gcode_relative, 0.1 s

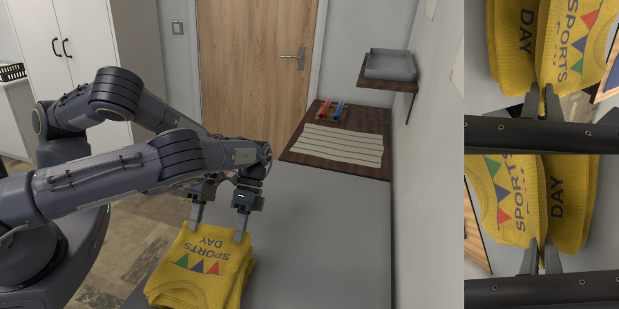R 521 -60 105, -27 -53 -80, 37 71 -60, 7. L 409 -2 105, -27 -53 -80, -37 -71 60, 7. Base. Camera 423 -677 693, 11 87 -48, 99 -13 -1

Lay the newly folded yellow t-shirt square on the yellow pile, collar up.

T1 G91 G1 X1.1 Y1.9 Z-2.3 A0.0 B0.0 C0.0 S6.8
T2 G91 G1 X1.1 Y2.5 Z-2.4 A-0.2 B0.3 C0.0 S7.0
